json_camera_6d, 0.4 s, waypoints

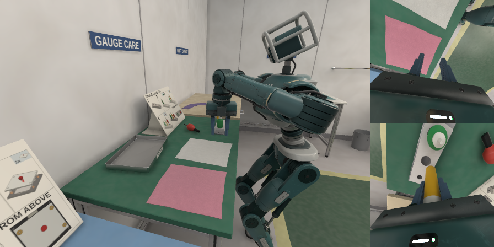R 238 -94 1298, -6 87 48, -93 12 -34, 30. L 136 34 723, 0 94 34, 99 5 -14, 41. Base. Camera 1324, -1 -94 -33
{"right": {"position": [0.238, -0.094, 1.298], "rotation": [0.355, 0.470, -0.808, -0.933, 0.123, -0.339], "gripper": 0.030}, "left": {"position": [0.136, 0.034, 0.723], "rotation": [0.143, -0.334, 0.932, 0.990, 0.045, -0.136], "gripper": 0.041}, "base": [0.000, 0.000, 0.000]}

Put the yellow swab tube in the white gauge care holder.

{"right": {"position": [0.256, -0.069, 1.294], "rotation": [0.356, 0.465, -0.811, -0.933, 0.126, -0.337], "gripper": 0.000}, "left": {"position": [0.136, 0.033, 0.723], "rotation": [0.143, -0.334, 0.932, 0.990, 0.045, -0.136], "gripper": 0.041}, "base": [0.000, 0.000, 0.000]}
